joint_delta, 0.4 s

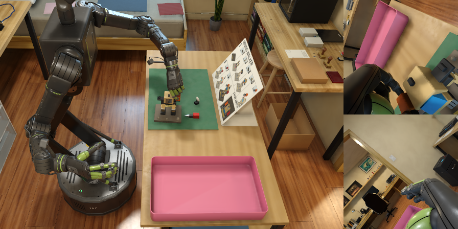R joints -31 10 81 115 115 -57 23, 219 -539 1097, 87 49 4, 49 -87 10, 96, tips 15 -12 123, 21 106 124, 4 106 125, -13 107 122, -28 104 102. L joints 69 17 -77 91 67 -60 -33, 496 -64 951, 38 6 -92, 10 99 11, 14, tips 14 -29 124, 16 -71 125, 6 -45 63, -10 -43 56, -22 -42 51. Torso joints 467. Base. Camera 383 -1183 1963, 6 69 -72, 100 -4 4

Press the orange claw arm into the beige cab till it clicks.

R501502498498498501500500 L485493488494459513525486t505460480i506538483m500501500r500500500l500500501
